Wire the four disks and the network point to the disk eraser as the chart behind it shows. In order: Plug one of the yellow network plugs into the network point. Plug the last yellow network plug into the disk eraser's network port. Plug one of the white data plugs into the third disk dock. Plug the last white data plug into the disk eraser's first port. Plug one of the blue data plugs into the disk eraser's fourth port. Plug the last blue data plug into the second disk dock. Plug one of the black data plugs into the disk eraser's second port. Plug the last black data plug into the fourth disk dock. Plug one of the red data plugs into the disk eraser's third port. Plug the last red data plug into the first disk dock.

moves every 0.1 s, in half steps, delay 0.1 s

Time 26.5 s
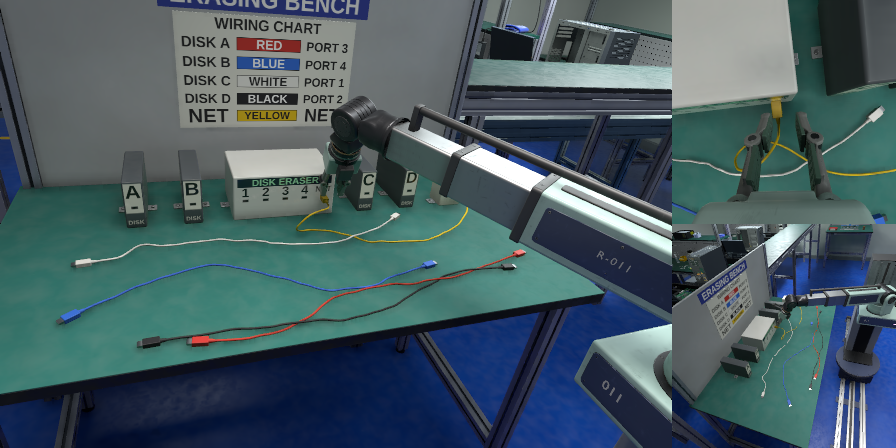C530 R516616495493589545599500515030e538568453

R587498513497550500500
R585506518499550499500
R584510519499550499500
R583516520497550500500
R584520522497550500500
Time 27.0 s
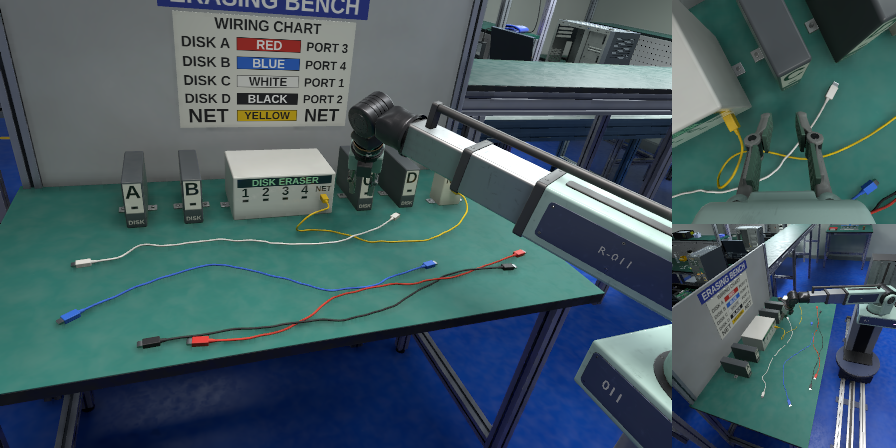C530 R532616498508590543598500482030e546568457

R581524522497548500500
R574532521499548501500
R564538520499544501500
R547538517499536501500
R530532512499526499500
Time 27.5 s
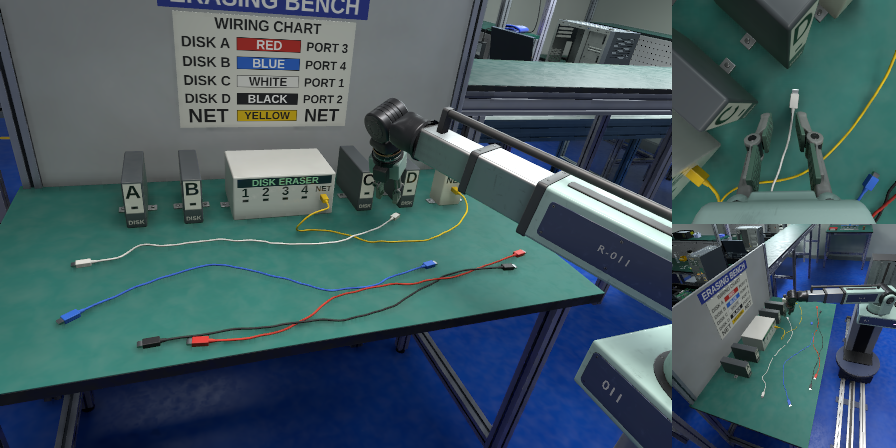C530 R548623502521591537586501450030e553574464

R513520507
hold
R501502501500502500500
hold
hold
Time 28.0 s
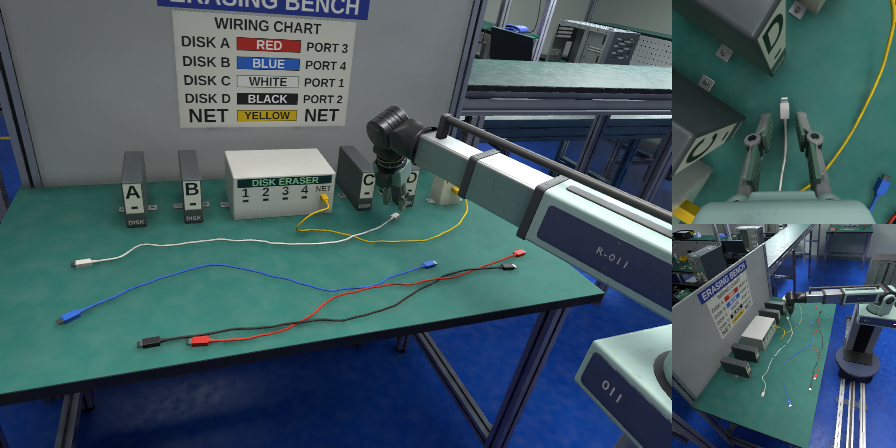C530 R550626504524591534582500442030e553576465

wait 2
R504518504500502500500
R507536510
R507544510
R503540506
R500530500
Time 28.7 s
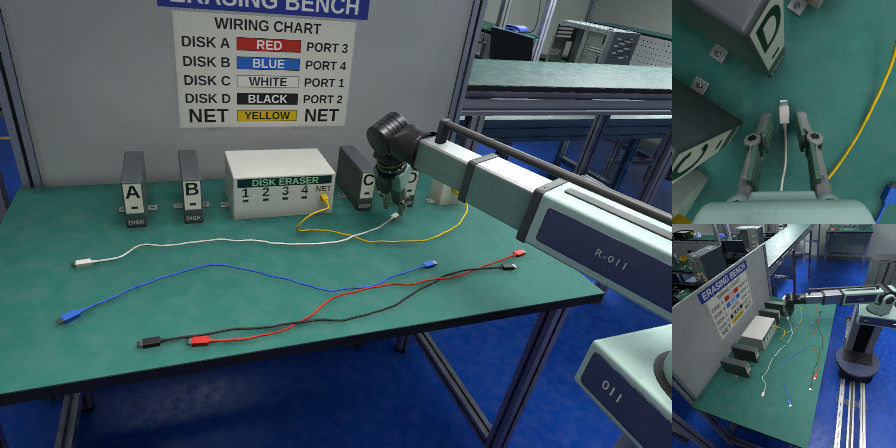C530 R551632505525591534581500441030e554581467

R500522500
hold
hold
hold
R500500500500500500470
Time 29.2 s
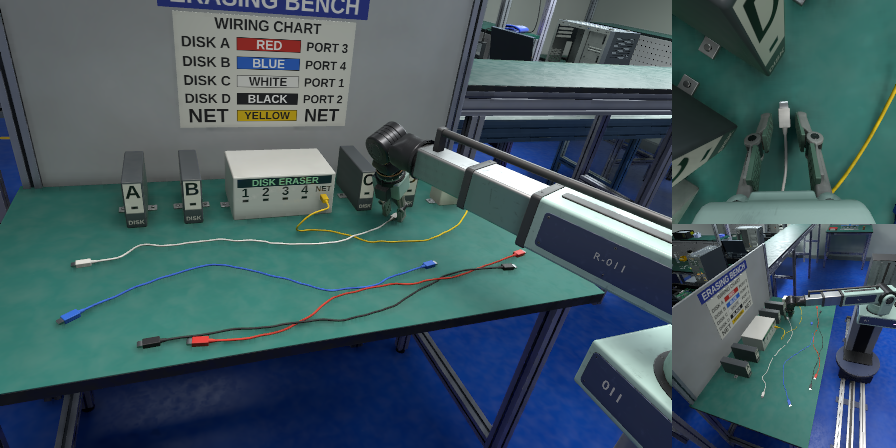C530 R551635505524591534581500442030e554583467

hold
hold
hold
hold
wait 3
R500488500500494500500
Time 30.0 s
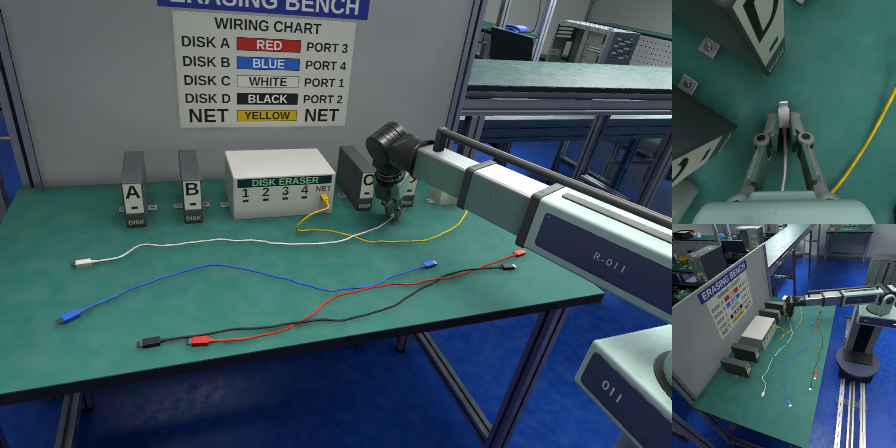C530 R551635505525591534581500442014e554583467

R499476499500486500500
R497464497500474500500
R496458496500462500500
R491456492500454500500
R487458488500452500500
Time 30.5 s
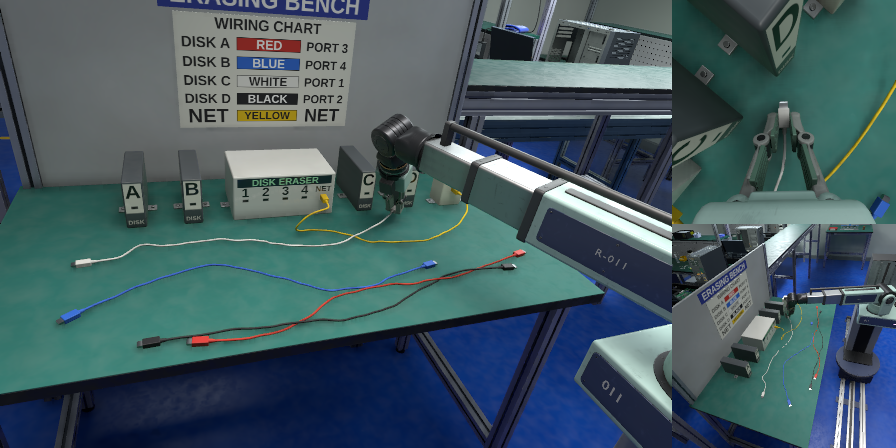C530 R550627504516591539593500462014e557577464

R483464481500452500500
R478472474500452500500
R474482470500452500500
R471490467500450500500
R465498470500450500500
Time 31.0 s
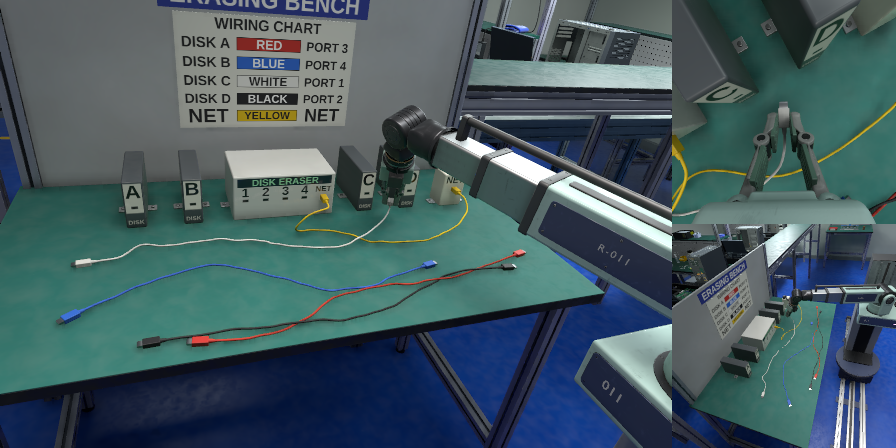C530 R545622498502591542600500497014e561573457

R463502476501452501500
R463504492500454500500
R468504508500456500500
R476504519500464500500
R484504520500474500500
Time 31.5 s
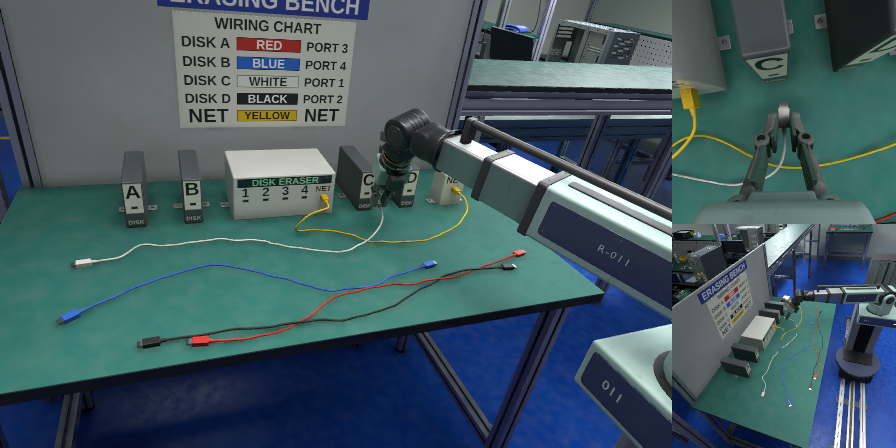C530 R538623498488591541596500528014e561573456

R492502514
hold
hold
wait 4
R496500516
R492500531
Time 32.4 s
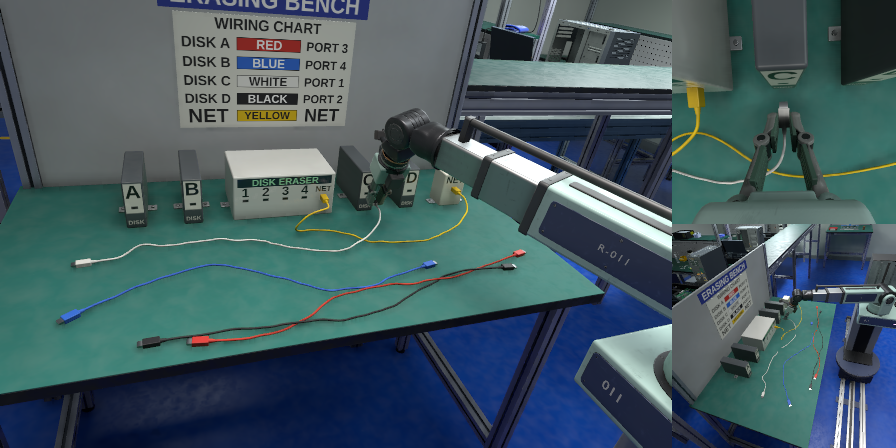C530 R538623499487591540595500532014e561573458

R491500536
R491500527
R493498519
R495500517
R493500519
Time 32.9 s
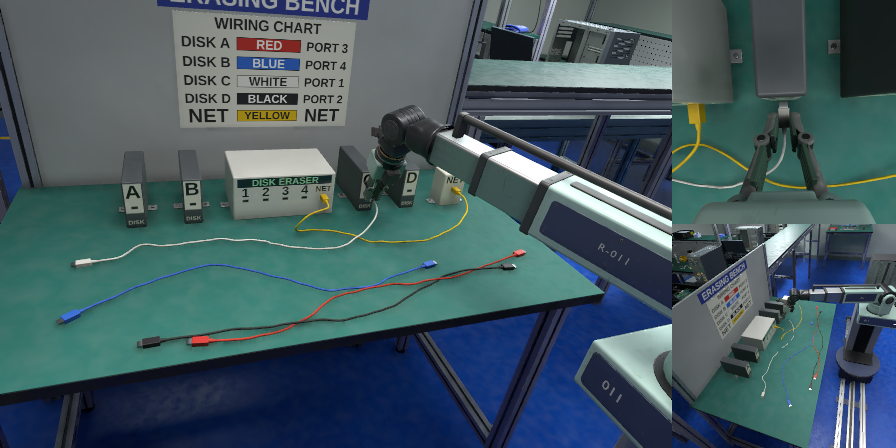C530 R536623505487591540595500532014e559573464

R493500521501500501500
R492502526503500503500
R491502527506500503500
hold
R493502519
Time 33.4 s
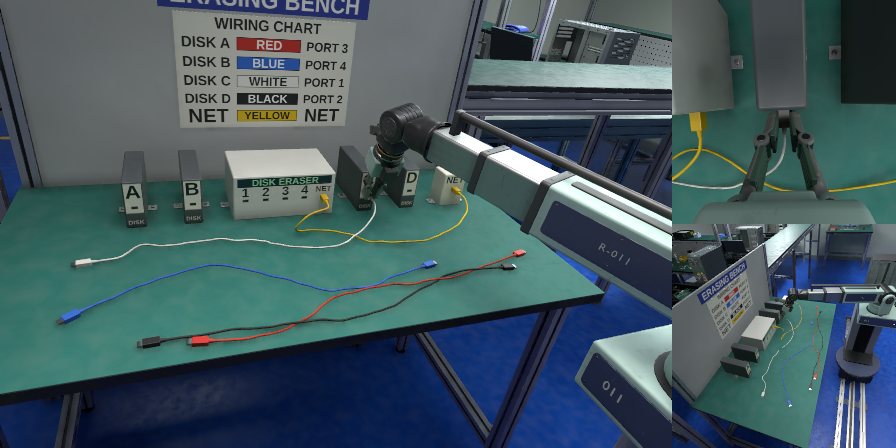C530 R535623507487591539595500532014e559573466

hold
hold
R495500511504500501500
R497500506
R500500500501500501500
R501500496
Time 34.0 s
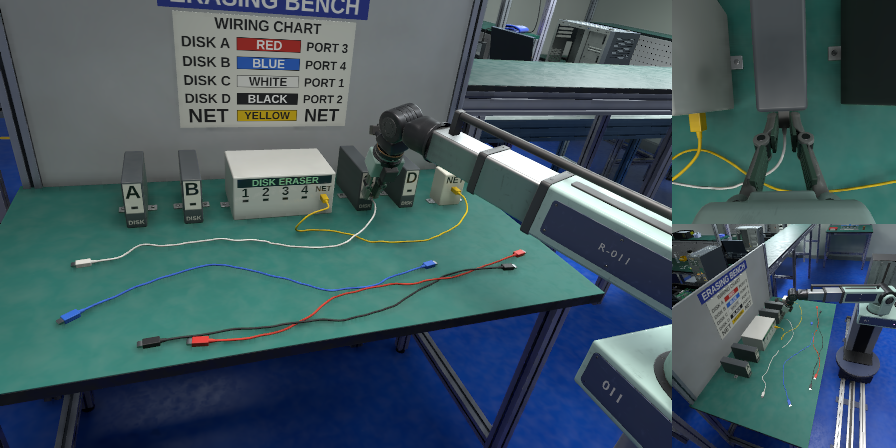C530 R535623507487591540595500532014e559573465

hold
hold
R500500500
R500500503499500499516
hold
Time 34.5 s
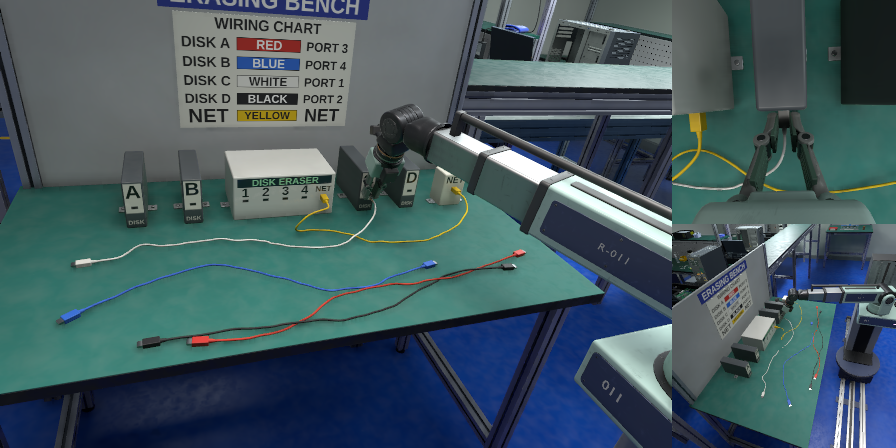C530 R535623507486591540595500532020e559573465

hold
hold
R499496499
R498482490500496500500
R492464476500492500500
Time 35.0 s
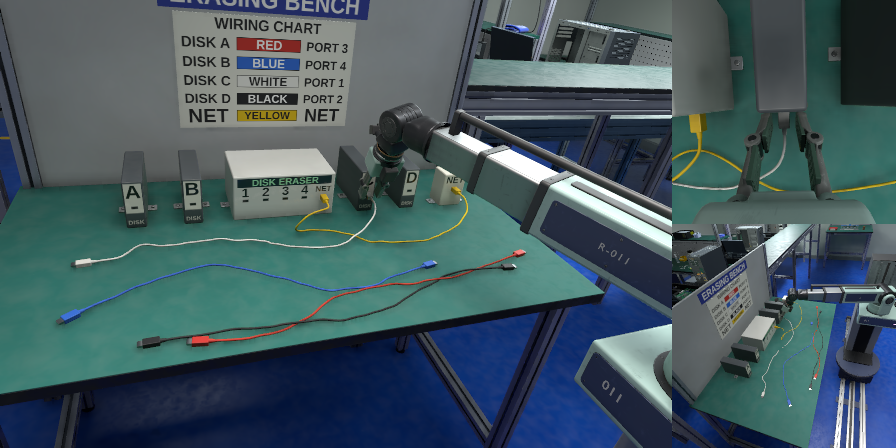C530 R535622507486591539594500533030e559573465

R462456456501482501500
R426460441501470501500
R396472432501462501500
R384482431500458500500
R377492432500458500500
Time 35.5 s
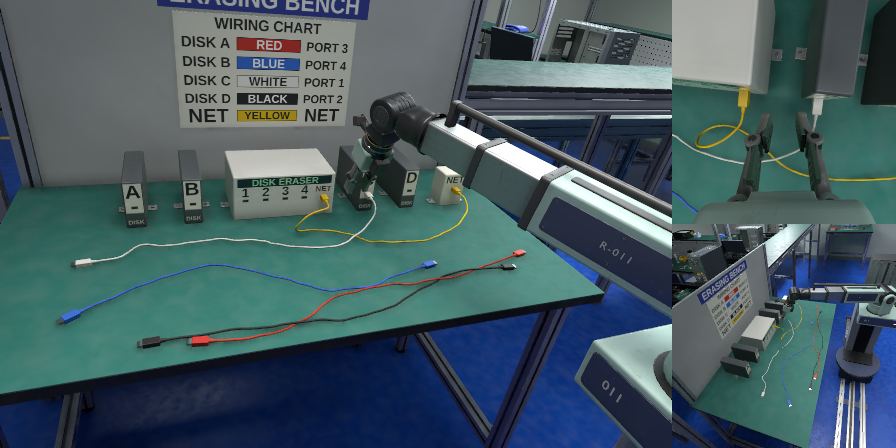C530 R520615495478591536586500551030e550566457

R375498434501458501500
R375500437501458501500
R375502437501458501500
R377504438500458503500
R375506437500458503500
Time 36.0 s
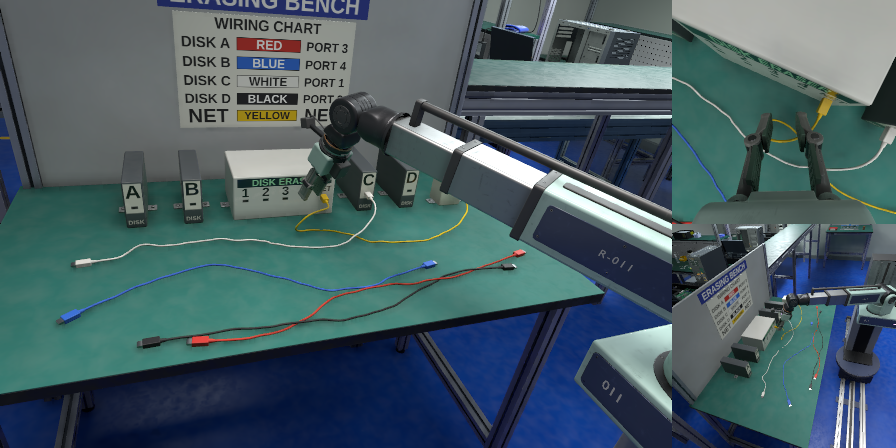C530 R494615482468590529566499575030e532566450

R377504438499458501500
R375504440500458500500
R375504440501458501500
R374506438500458503500
R374506438500458503500
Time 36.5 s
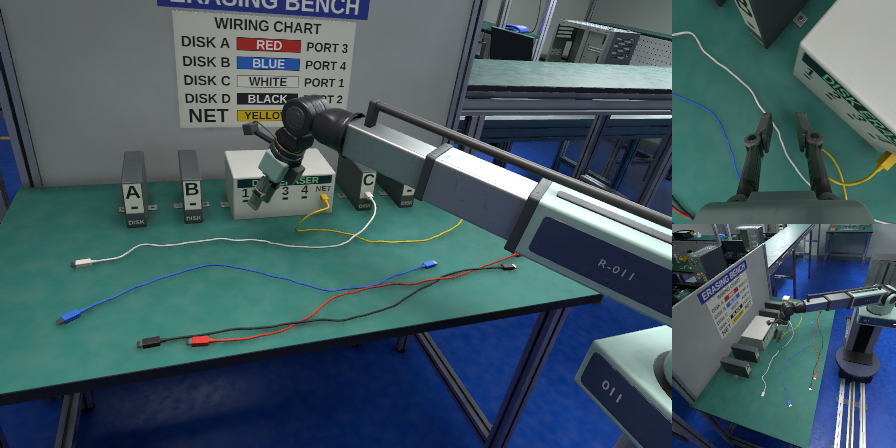C530 R465616467459590517537500593030e511567445

R374506438499458501500
R375506437499458501500
R377506438500458503500
R377506438500458503500
R377506438500458503500
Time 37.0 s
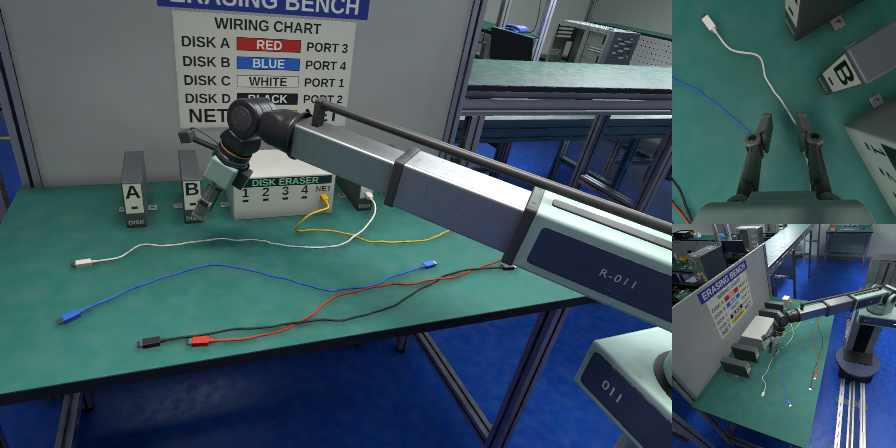C530 R438617454455589503507500600030e489569441

R377508438499458501500
R377510438499458501500
R377512438500458500500
R378516439501458501500
R382524441500458503500
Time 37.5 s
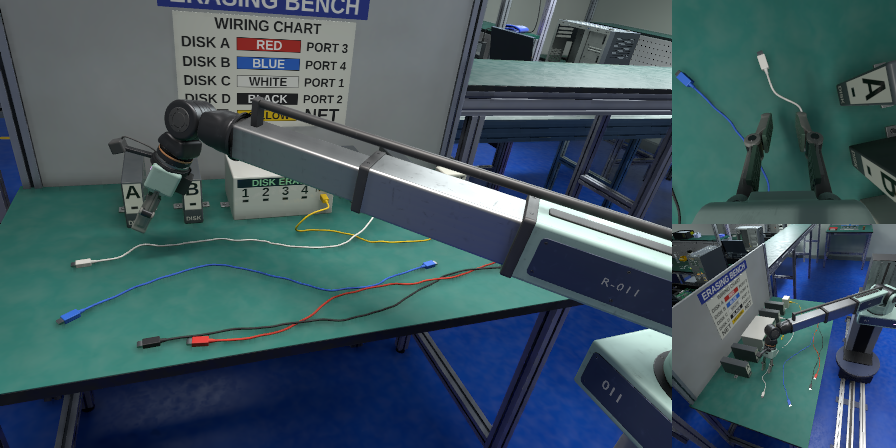C530 R415619441456589491479500598030e463570437

R391530446499462501500
R415532458499470501500
R444530472499480501500
R474520487
R490510493
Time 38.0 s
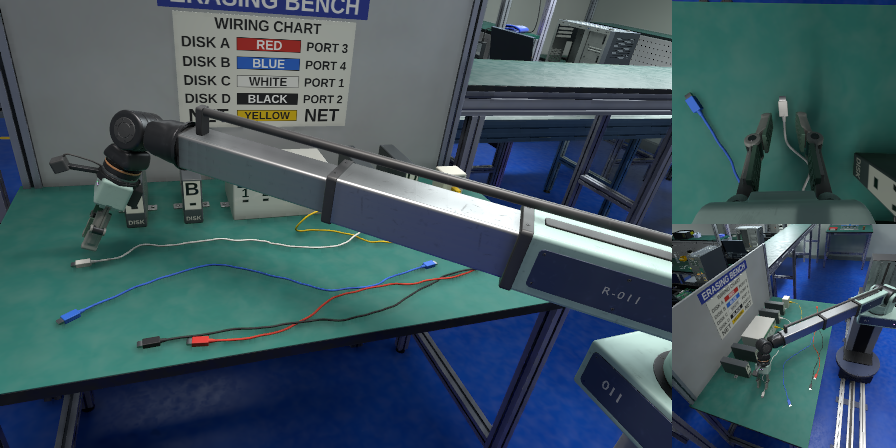C530 R398626433458589482460500592030e446576435

hold
hold
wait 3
R496518499500498500500
R491534497500496500500
R490544496
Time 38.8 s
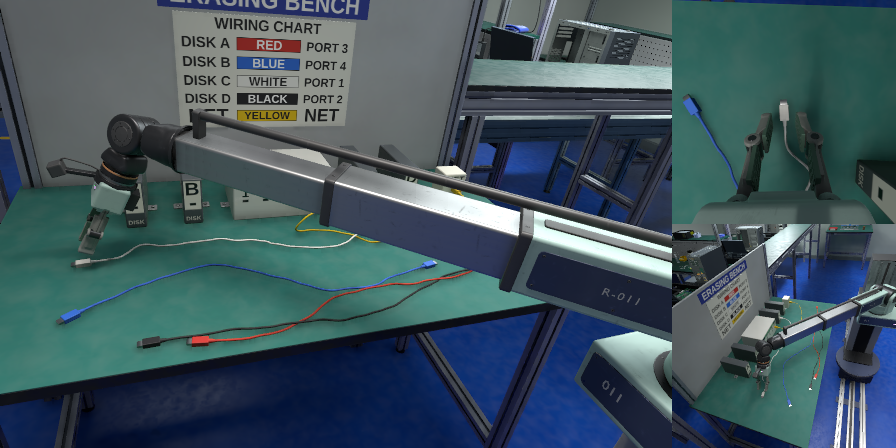C530 R397628433458589481459500591030e445578435

R494540497
R499530499
R500522500
hold
hold
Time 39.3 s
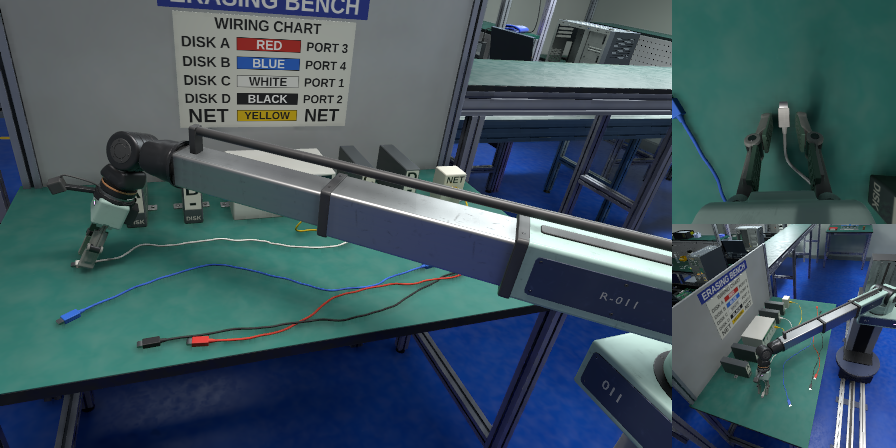C530 R397635432458589480458500591030e444584435

hold
R500500500500500500470
hold
hold
hold
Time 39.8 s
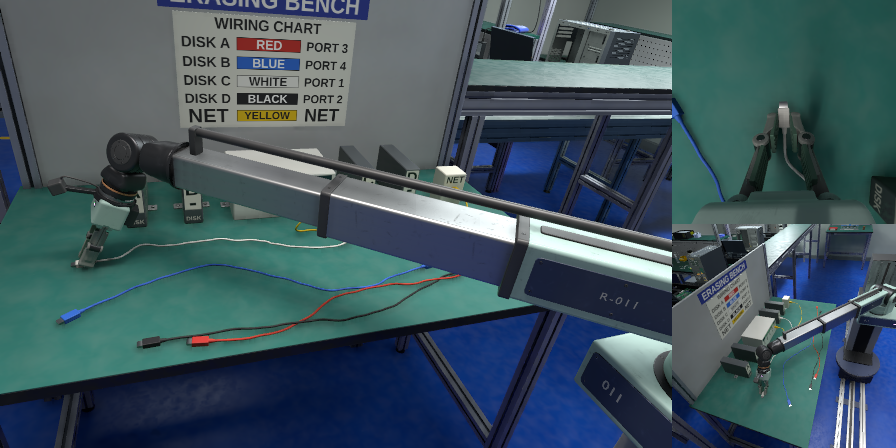C530 R397635432458589480458500591014e444584435

hold
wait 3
R504484501500506500500
R511468505500514500500
R530456515500528500500
R549458524500538500500
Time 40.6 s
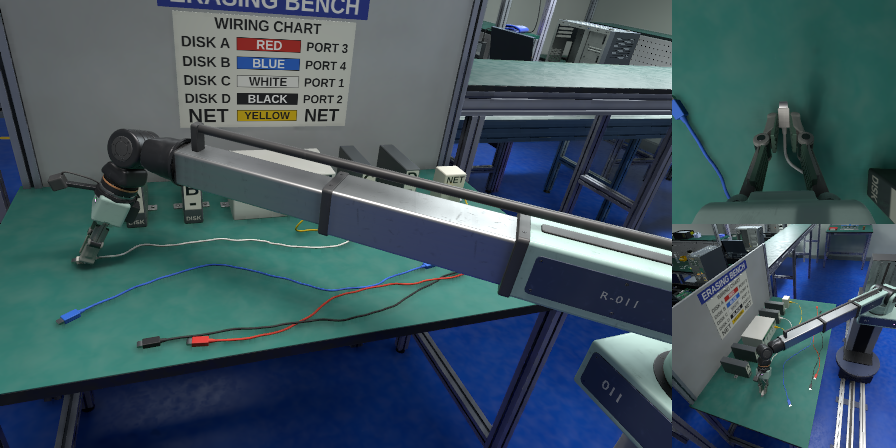C530 R398631433457589483464500593014e446581434

R563466532500546500500
R572474535500548500500
R574482535500548500500
R576486536500548500500
R577488538500548500500
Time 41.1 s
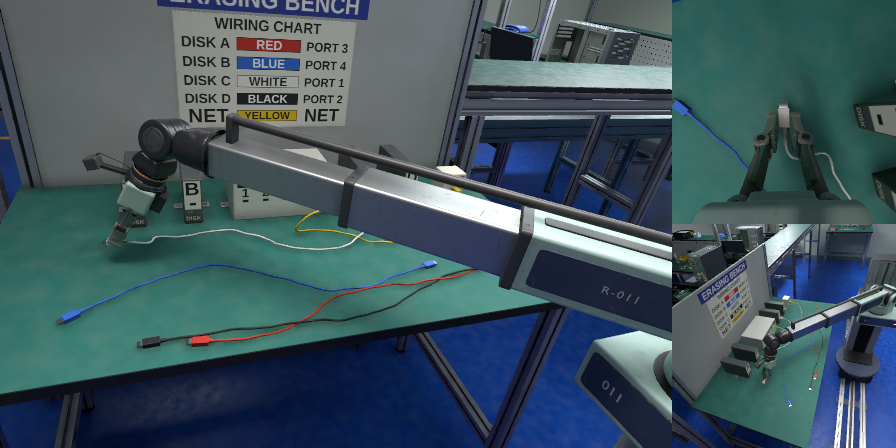C530 R413625440454589499498500600014e463576432

R577490538501550499500
R577492538501550499500
R577494538501550499500
R577496538500548500500
R577496538500548500500
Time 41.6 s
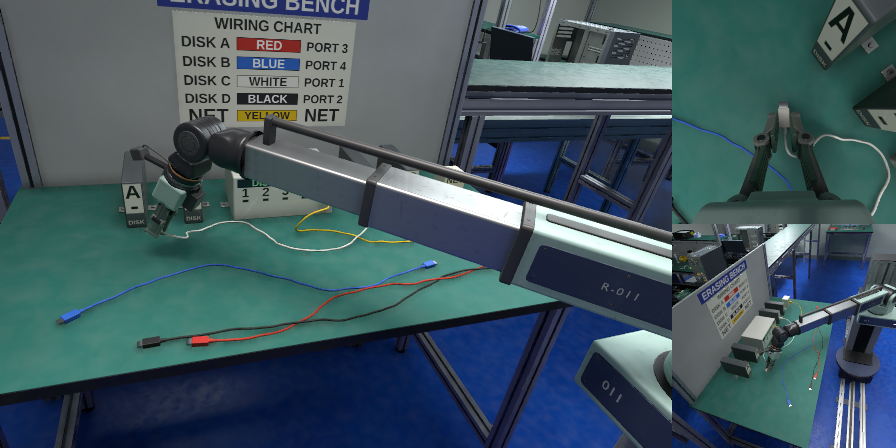C530 R429624449457589516534500594014e477574430

R577498538500548500500
R577498538500548500500
R579498539500548500500
R577498540500550500500
R577498540501550499500
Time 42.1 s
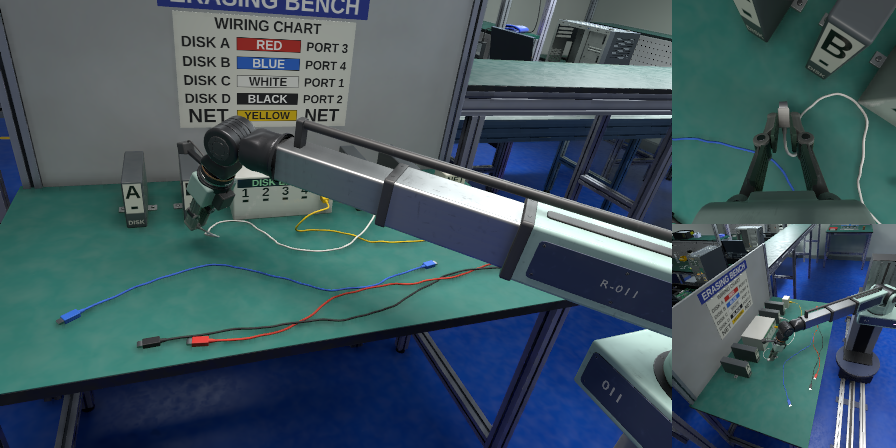C530 R446623457464589529564501576014e489574430

R575498541501550499500
R575498543501548499500
R572498546500548500500
R566500552500548500500
R558502552500544500500
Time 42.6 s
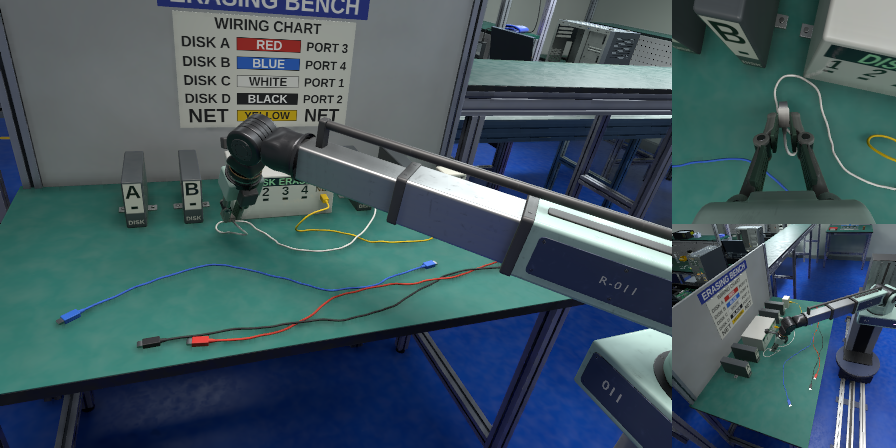C530 R461623467477589540587500549014e497574433

R537502549500536500500
R519504541500524500500
R505502527500514500500
hold
R500500503501502499500
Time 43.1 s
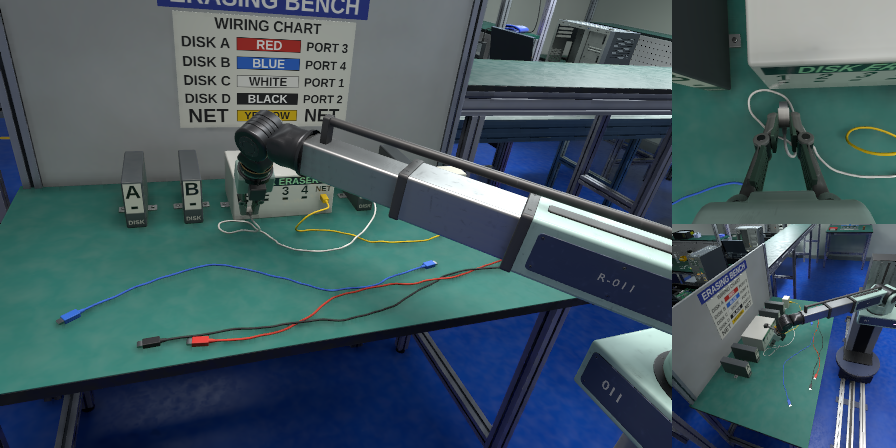C530 R466623474485589544595500532014e497574438

hold
hold
hold
hold
R495500514
R491500530
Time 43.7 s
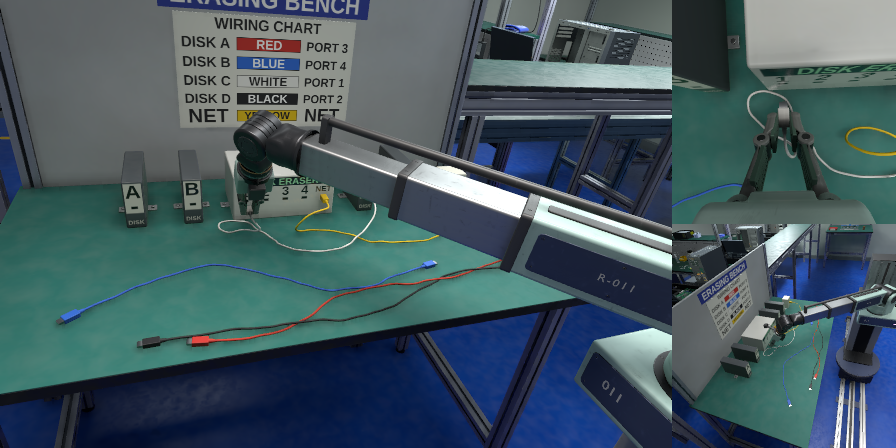C530 R466623475485588544595500532014e497574438

R490500534
R491500527
R493498519
R495500517
R495500520
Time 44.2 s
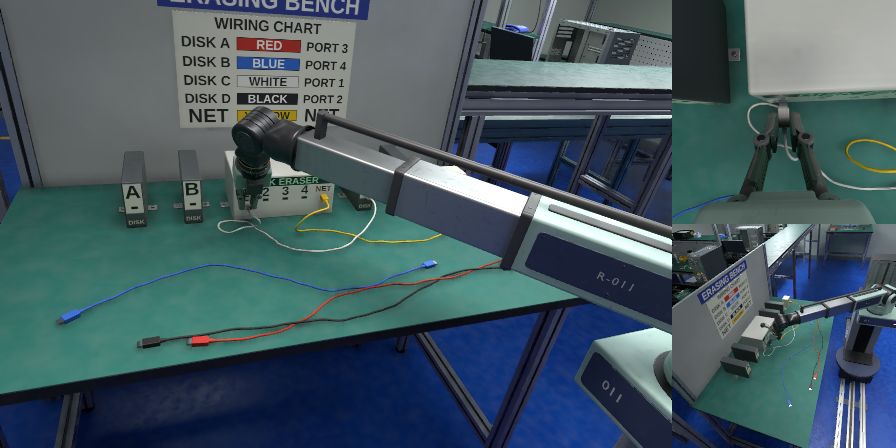C530 R464623480485589544595500532014e495574443

R493500521501500501500
R491502524504500501500
R491502527506500503500
R491502524
hold
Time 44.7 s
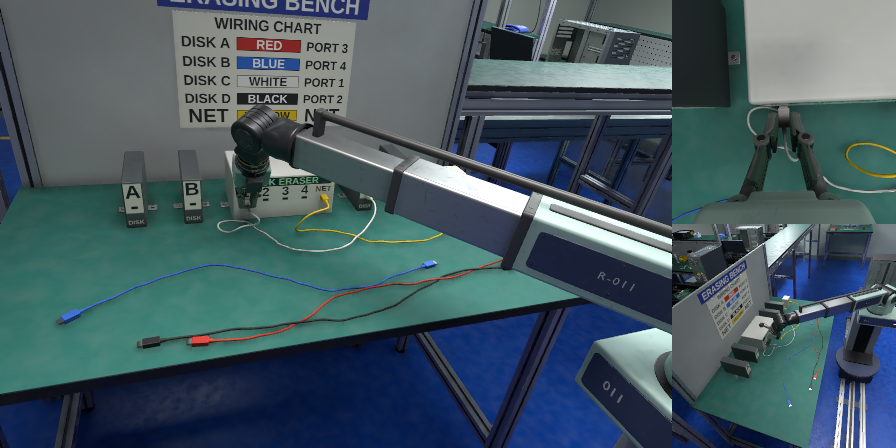C530 R464623482485589544595500532014e494574445

R493502519506500503500
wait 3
R495502511504500501500
R497500506503500500500
R500500500
R501500499500500500500
